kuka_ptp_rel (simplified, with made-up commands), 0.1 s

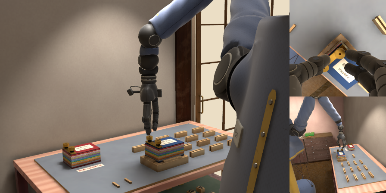R joints 25 137 -57 129 -47 19 -150, 267 -730 165, 0 0 -100, -28 -96 0, 28, tips 0 -26 177, 15 24 178, -15 25 178. Torso joints 617. Base. Camera 381 585 552, -7 -98 -20, -100 8 -2

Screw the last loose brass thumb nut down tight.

PTP_REL {A1 -0.30, A2 -0.28, A3 -0.13, A4 -0.12, A5 0.25, A6 -0.22, A7 -2.60}
GRIP(27.9)
